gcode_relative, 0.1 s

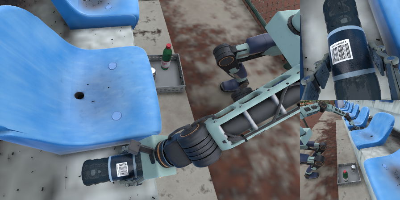R 767 365 507, 62 0 -79, 0 -100 0, 73. Camera 712 409 1049, -10 -44 -89, -99 16 3

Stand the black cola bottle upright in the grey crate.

G91 G1 X-1.9 Y-0.9 Z7.4 A0.0 B0.0 C0.0 S70.3
